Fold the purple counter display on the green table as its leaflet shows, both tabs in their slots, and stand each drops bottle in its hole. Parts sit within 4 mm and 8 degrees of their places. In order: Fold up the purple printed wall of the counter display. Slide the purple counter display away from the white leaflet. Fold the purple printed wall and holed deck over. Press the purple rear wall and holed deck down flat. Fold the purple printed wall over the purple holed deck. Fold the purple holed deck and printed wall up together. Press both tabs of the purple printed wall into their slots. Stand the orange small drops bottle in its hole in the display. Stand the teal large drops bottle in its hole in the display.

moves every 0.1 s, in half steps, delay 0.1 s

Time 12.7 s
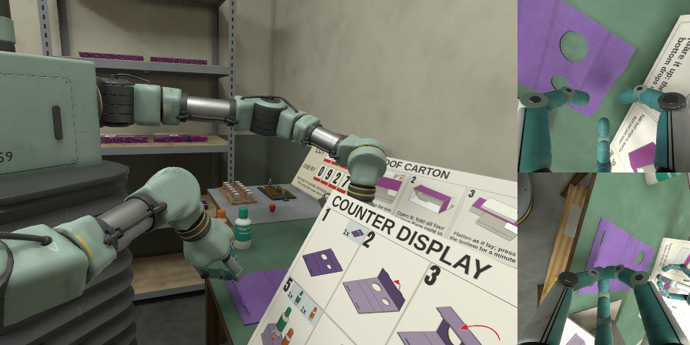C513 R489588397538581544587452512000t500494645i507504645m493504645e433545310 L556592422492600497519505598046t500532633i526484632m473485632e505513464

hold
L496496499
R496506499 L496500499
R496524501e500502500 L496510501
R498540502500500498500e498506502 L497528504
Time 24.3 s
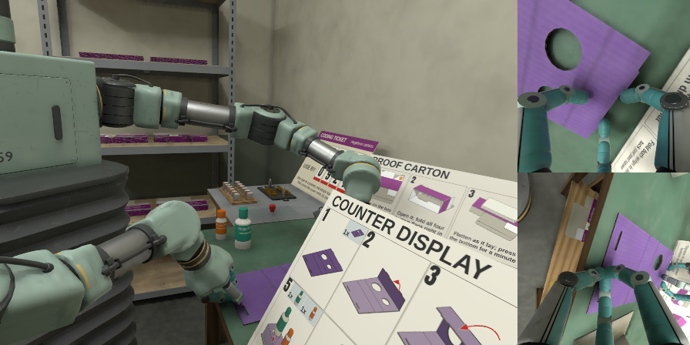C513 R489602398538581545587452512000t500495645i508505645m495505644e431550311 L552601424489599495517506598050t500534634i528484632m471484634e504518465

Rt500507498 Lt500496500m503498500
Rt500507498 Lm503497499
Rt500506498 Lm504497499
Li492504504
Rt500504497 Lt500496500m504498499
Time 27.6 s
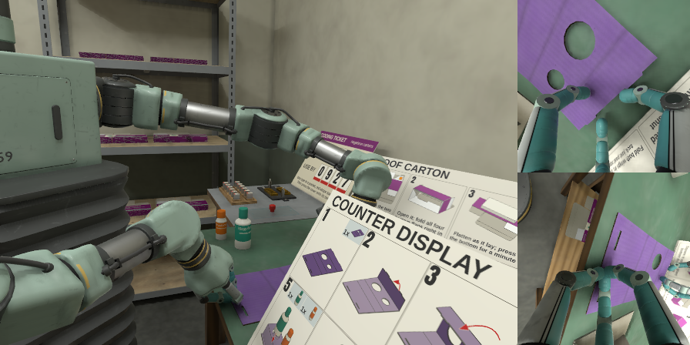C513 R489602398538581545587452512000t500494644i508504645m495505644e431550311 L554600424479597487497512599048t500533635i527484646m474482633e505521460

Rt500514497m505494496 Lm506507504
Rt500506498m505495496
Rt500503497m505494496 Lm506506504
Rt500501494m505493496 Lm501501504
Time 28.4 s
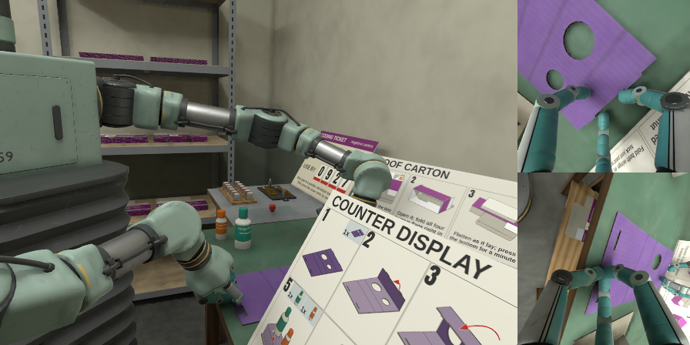C513 R490602398538581545587452512000t500491642i508503644m496503643e431550311 L554600424479597487497512599044t500531635i527484646m476486642e505521460

Rt500505502i493498497m512489492 Lm495497504
Rt500508502
Rt500512500m507494496
Rt500505501m505496496
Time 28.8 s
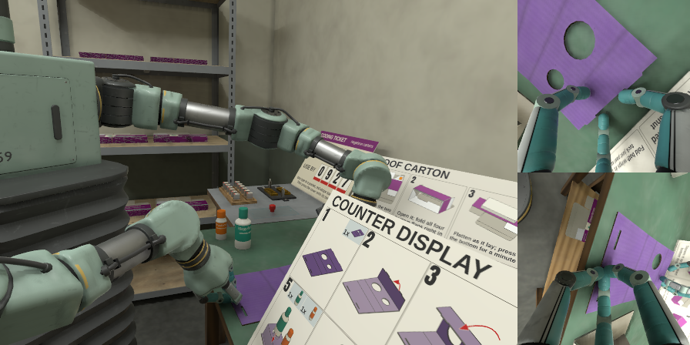C513 R489601398538581545587452512000t500493645i508503645m496504644e431550311 L553600424479597487497512599048t500531635i527484646m471483647e505521460

Rt500502499m504496496
Rt500501498
Rt500502497 L493500495
Rt500502497 L494500499504504501500
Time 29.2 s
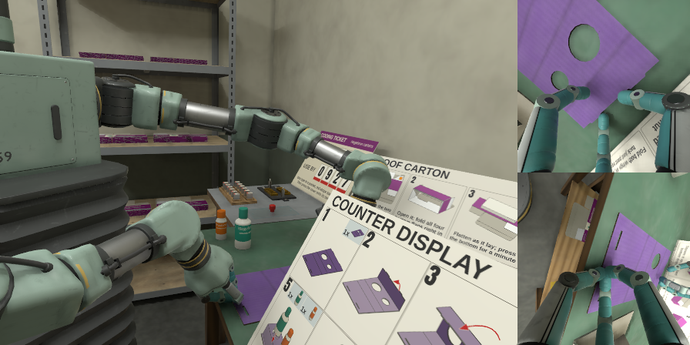C513 R489602398538581545587452512000t500495645i508505646m495506645e431550311 L553600423478597487497513599047t500530634i527484646m471483647e505521460

Rm504495497 L494498497509508504500
Rt500503499m504495497 L492498497509514504500
Rt500502500 L492500499506516503500m500500499
Rt500502501 L490500500502516500500
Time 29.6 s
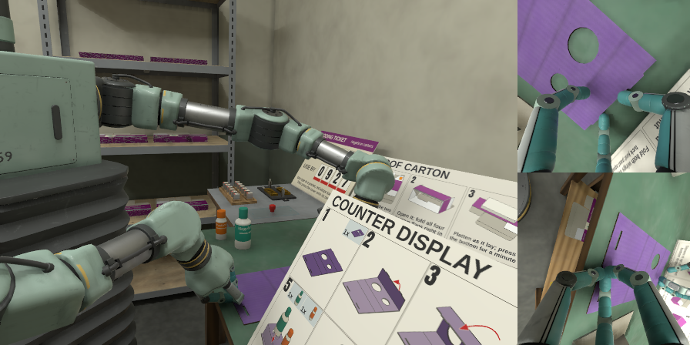C513 R490602398539581545587452512000t500494644i508504645m495506644e431550311 L553600423476597492503509600047t500530634i527484646m470484646e506520456

Rt500503501 L490500500500514500500m501498500
Rt500504501 L492498501500510500500m502497501
Lm505495502
Rt500504500 Lm507494502
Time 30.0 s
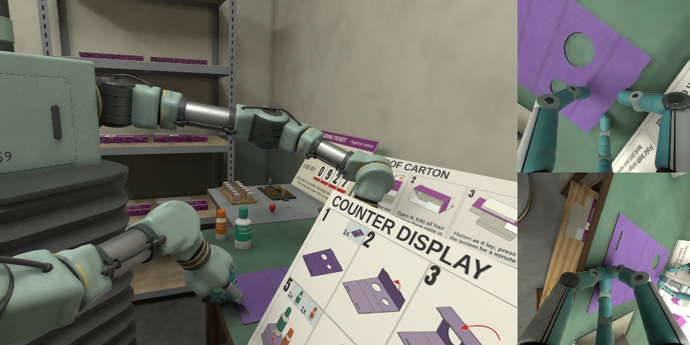C513 R489602398539581545587452512000t500496646i508505646m495506645e431550311 L552600423477597494509509599048t500530634i527484646m468484646e506520457

Rt500503498 L492500497502502502500m510493501
Rt500502497 Lm511492500
Rt500502495 Lm512491498
Rt500501495 L490502498500502502500t500506503i508496496m492494499
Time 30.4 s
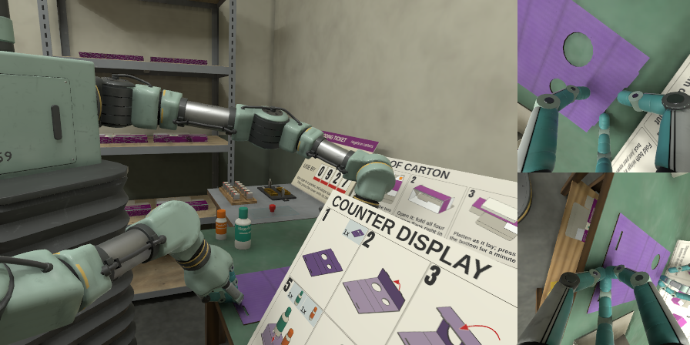C513 R489602398538581545587452512000t500495645i508505646m495506645e431550311 L553600424477597494509508599047t500530634i527484646m470484648e506520456

Rt500502496 L496504501497508495500t500505502i501500487
Rt500503499m507492495 L505504507496514487500t500504501
Rt500503501m510488493 L512506510500512480500i500500494
L514506511504508478500i500500497
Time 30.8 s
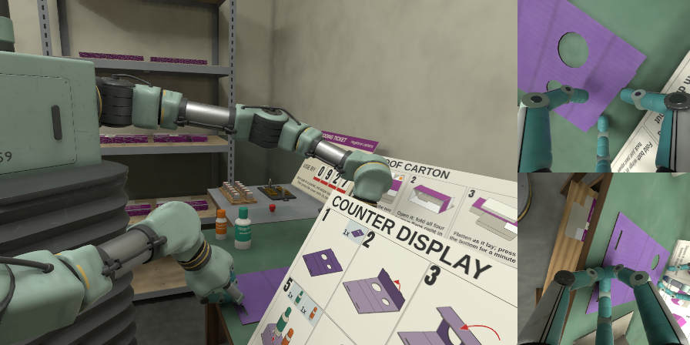C513 R490602398539581545587452512000t500493643i508504645m495505644e431550311 L554601424481598494514509599054t500535636i527484634m467480646e505520458

Rt500503501m506493496 L511508508505502483500i500500499
Rt500502500m504495497 L505510505504500487500t500499503i496502498m501503499
Rm504496497 L502516502t500491500i487507494m515511494
Rt500502500 L497518504t500481493i479512486m527519484
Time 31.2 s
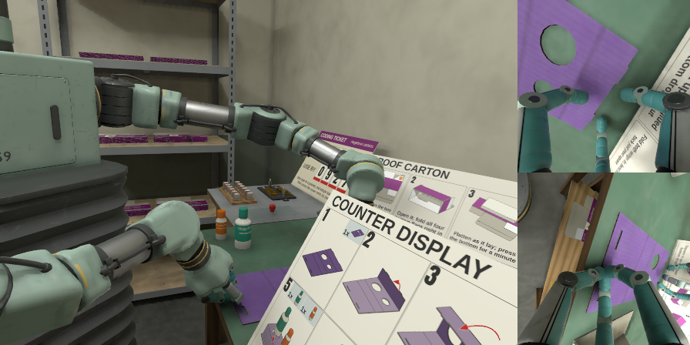C513 R489602398539581545587452512000t500494645i508504645m495505645e431550311 L556602425491600496517506598052t500534638i526485632m469478645e504519462

Rt500504500 L493520503t500477486i477513482m533522477
Rt500505499 L492514501502500500500t500485488i486508490m521514480
Rt500505499 L491506496t500513501i519489512m481490501
Rt500504498 L487500496t500519507i521488514
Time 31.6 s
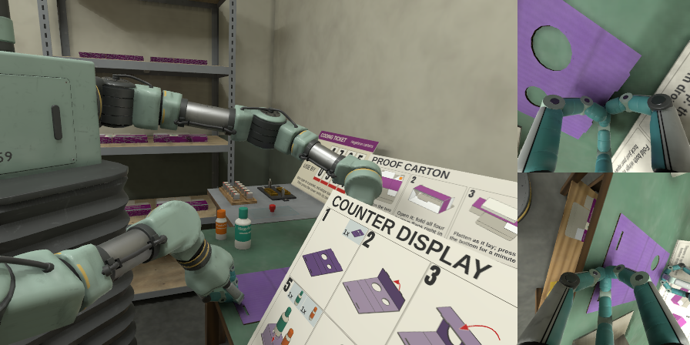C513 R490602398539581545587452512000t500496645i508505646m495506645e431550311 L555605425492600497516505599000t500512625i504498616m496499627e504521463

Rt500504497 L485498495t500517507m480487504
Rt500502498 L485498495i510495504m487492502
Rt500501499 L487500496m490494503
Rt500501500 L487500496t500502502m496498501
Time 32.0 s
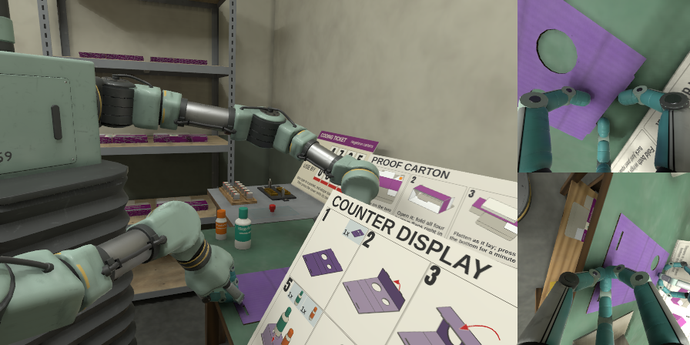C513 R490602398539581545587452512000t500496645i508505646m495506645e431550311 L554605424492600497517504598045t500531632i526485631m473484632e504521464

Rt500501500 L486498497499500508500m500500501
L486494497495498515500t500500501i500499500
L488490498492498521500t500499500m502501500
Rt500502499 L492488499489498524500t500498499
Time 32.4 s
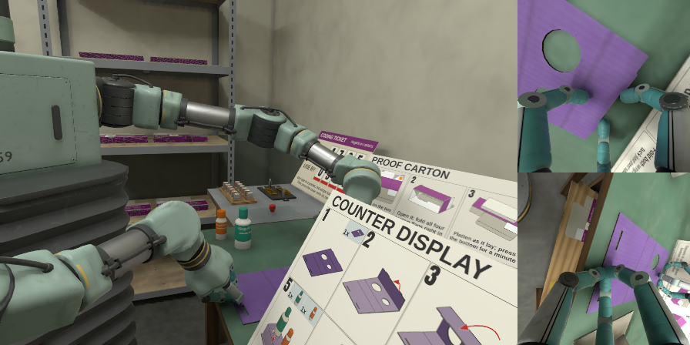C513 R489602398539581545587452512000t500495645i508505646m495506645e431550311 L553604424488599496517506598050t500534634i528484632m471484633e504520463

L492484497489500524500
Rt500503499 L491482494492500521500t500496498
L491482494493500515500
L489482494m503499499
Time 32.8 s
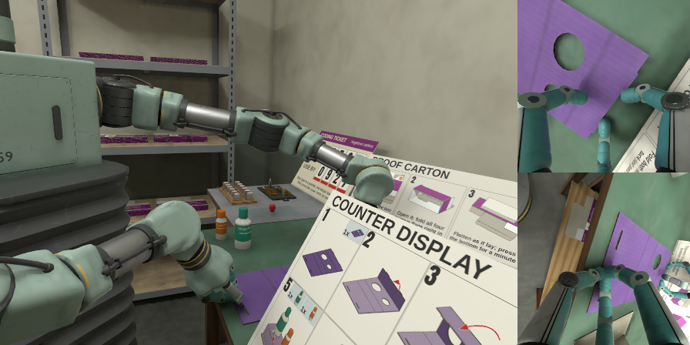C513 R489602398538581545587452512000t500495645i508505646m495506645e431550311 L553602424475596491515513598050t500535634i527484632m471485633e505522457

Rt500504498 L489488494497498506500t500495498
Rt500505498 L489492494
Lt500494500
Lm503499499
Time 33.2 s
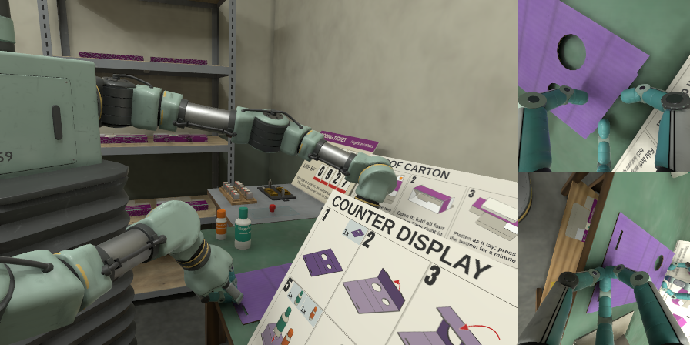C513 R489602398538581545587452512000t500495645i508505646m495506645e431550311 L552601424472596490515515598050t500534633i527484632m471484633e506522455

Lm503499499
Li492505504m503500499
hold
hold
Rt500505499 Li499501504
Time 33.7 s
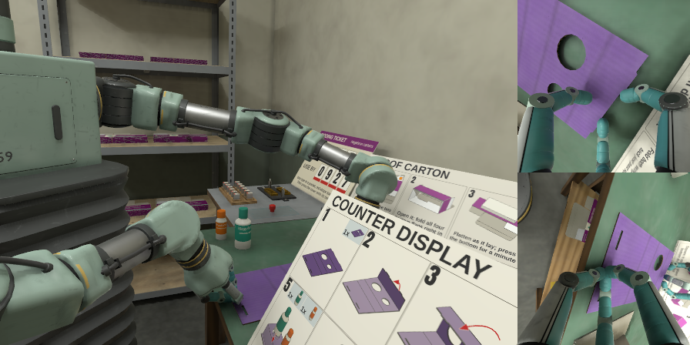C513 R489602398538581545587452512000t500495645i508505646m495506645e431550311 L553601424472596490515515598043t500534635i522487636m474484632e506522455

Li502499505
Li503498505
Rt500504498 Li504498505
Rt500503498 Li505497505
Li505497504
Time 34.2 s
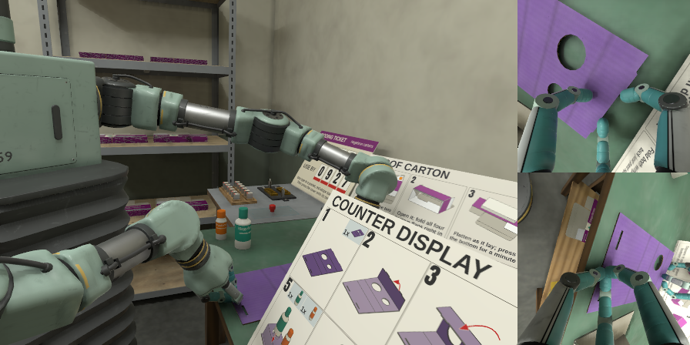C513 R489602398538581545587452512000t500496645i508505646m495506645e431550311 L552601424472596490515515598046t500534635i525486643m474484632e506522455

Rt500502498
Li502499501
Rt500503498
Rt500504498
Rt500505499
Rt500506499m504495497
L489498494503498496500
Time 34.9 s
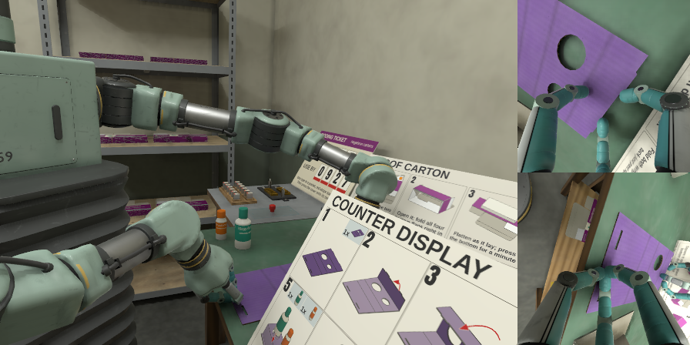C513 R489602398538581545587452512000t500494645i508504646m495506645e431550311 L552601424472596490515515598049t500533635i529483646m474484632e506522455

Rt500506499 L489498494504498491500
L487498494504498487500
L487498494504498487500
Rt500504498 L485498491
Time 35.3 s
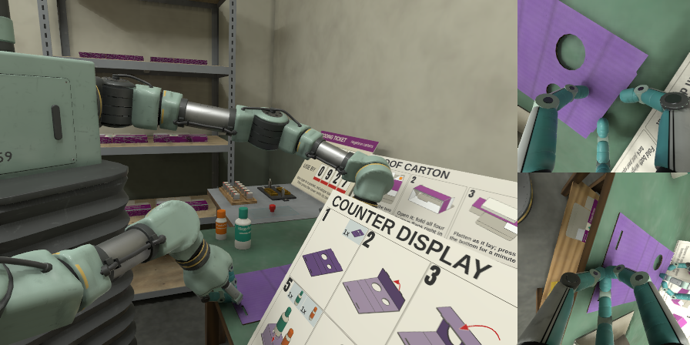C513 R489602398538581545587452512000t500496646i508505646m495506645e431550311 L552601424477597492516512598049t500533635i529483646m474484632e505520458

Rt500503497 L485496491500498498500
Rt500502496 L485494491497498504500i501499501
Rt500501496 L483488491t500494498
L483484491
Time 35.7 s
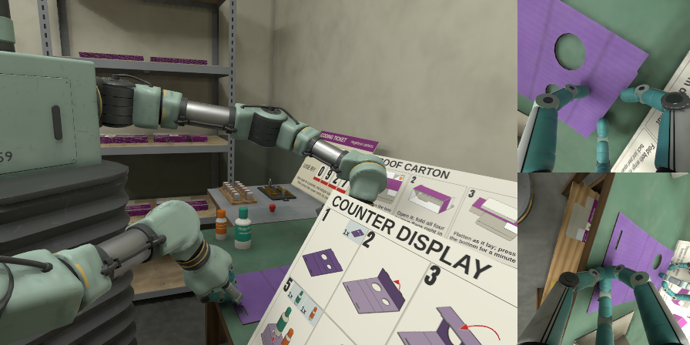C513 R489602398538581545587452512000t500495645i508505646m495506645e431550311 L552601424481598493517510598050t500535635i529483647m474484632e505519461

Rt500504498m505494496 L481482490500498498500i499500500
Rt500507499m509491493 L479482490503498494500
Rt500512498 L478484488504498491500e499482516
Rt500515497m506494496 L480488488
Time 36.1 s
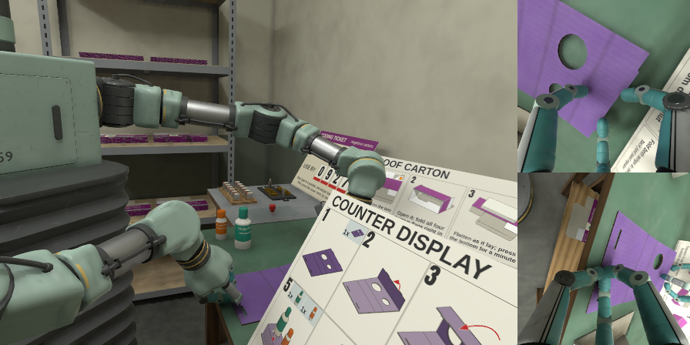C513 R489602398538581545587452512000t500493644i508503645m495504644e431550311 L551598424483598494517509598051t500536636i530482647m474484632e504518464

Rm505495497 L481494490
Rt500513496m504495497
Rt500511495
Rt500509494
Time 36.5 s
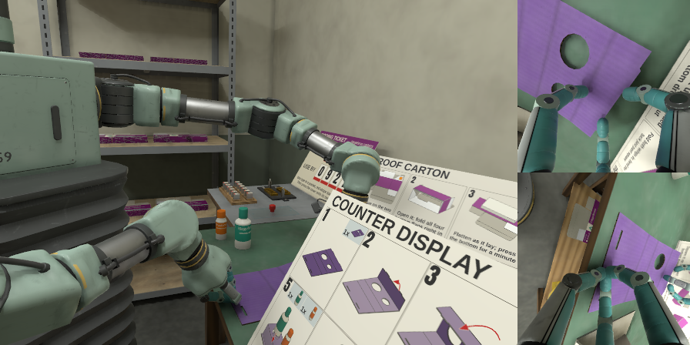C513 R488602397538581545587453513000t500497647i508506646m494507645e431550310 L550597424487599495518507598052t500538636i529483647m474484632e504515466

Rt500506493 L485504493t500494497i505498495m498500501
Rt500504492 L491510494497496506500i498501486
Rt500503492 L497518495496496509500t500491498i498501499m505504498
Rt500504494m505494497 L502524498t500482494i484509497m515509492
Rt500507496m508491494 L506526499500498502500t500475487i474515491m523514484
